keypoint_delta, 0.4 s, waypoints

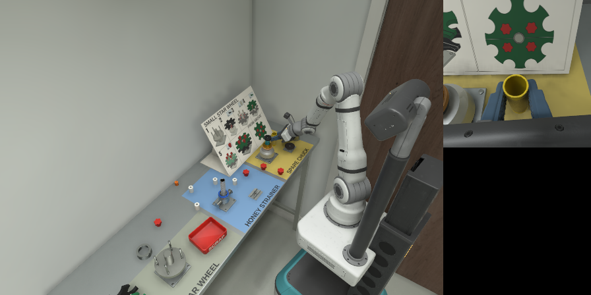R 218 1012 1257, -67 62 42, 54 0 84, 27. Base. Camera 1912, -4 65 76, 100 6 0

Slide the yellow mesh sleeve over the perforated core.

R484354474497501482483501480
